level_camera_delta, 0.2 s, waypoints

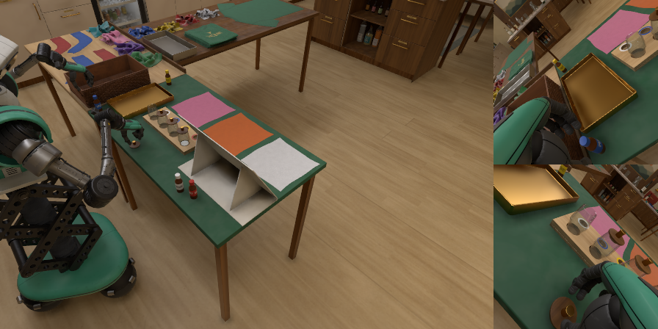R -506 933 1135, 0 100 0, 54 0 84, 35, tips 15 22 124, 24 72 125, 6 72 126, -10 40 66, -21 39 59. L -776 800 1373, -1 100 1, -75 0 -67, 41, tips 15 -19 124, 21 -75 125, 4 -75 125, -12 -76 122, -27 -78 110. Base. Camera 1792, 1 69 72, 100 -2 0

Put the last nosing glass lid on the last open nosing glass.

R500508500500500500501t500500500i500500501r500500500l500500500 L500500500500500500501t501501500i500501500m500500500r500500500l500500500 B500500500
